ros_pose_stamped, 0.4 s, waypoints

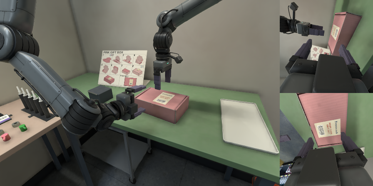R 316 -42 167, 0 0 -100, 99 -14 0, 94. L 142 -12 161, 97 -18 -14, -14 2 -99, 94. Base. Camera -307 -278 445, 77 47 -44, 49 -87 -7
right_pose: {position: {x: 0.3161, y: -0.0421, z: 0.1674}, orientation: {x: 0.756, y: 0.655, z: -0.001, w: 0.000}}
right_gripper: {position: 0.0940}
left_pose: {position: {x: 0.1423, y: -0.0116, z: 0.1606}, orientation: {x: -0.486, y: 0.579, z: -0.504, w: 0.418}}
left_gripper: {position: 0.0940}
base: {forward: 0.0000, left: 0.0000, turn_left: 0.000}

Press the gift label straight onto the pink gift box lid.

finished: true
